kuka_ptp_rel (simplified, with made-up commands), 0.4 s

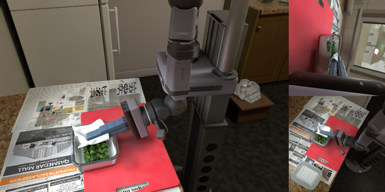R joints -73 46 128 -115 72 84, 410 333 63, 95 16 -26, 25 5 97, 2. Torso joints 844. Camera 303 845 570, -8 -81 -58, -99 11 0

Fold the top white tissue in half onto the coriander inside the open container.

PTP_REL {A1 -1.35, A2 0.27, A3 -3.36, A4 2.33, A5 -1.97, A6 -2.99}
GRIP(3.9)
